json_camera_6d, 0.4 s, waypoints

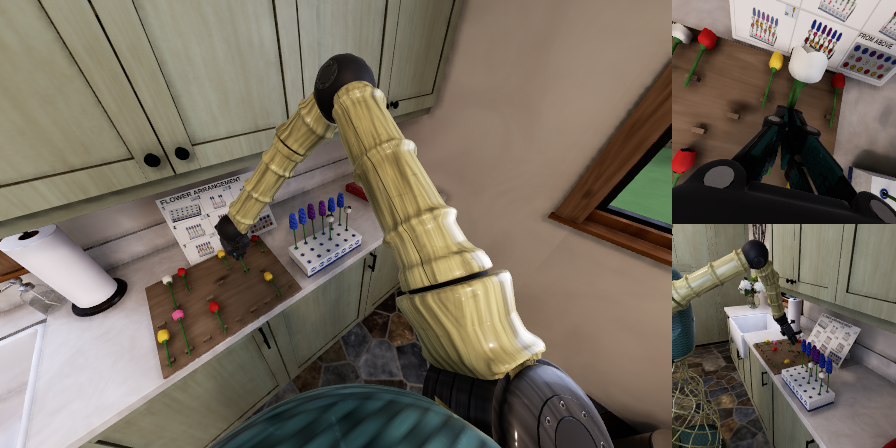R -380 110 861, -32 42 85, 77 -40 49, 5. Base. Camera 770, 0 -77 -64
{"arm": {"position": [-0.380, 0.110, 0.861], "rotation": [-0.551, -0.812, 0.194, 0.770, -0.405, 0.493], "gripper": 0.005}, "base": [0.000, 0.000, 0.000]}

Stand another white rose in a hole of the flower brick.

{"arm": {"position": [-0.230, 0.086, 0.846], "rotation": [-0.362, -0.913, -0.189, 0.775, -0.407, 0.484], "gripper": 0.000}, "base": [0.000, 0.000, 0.000]}
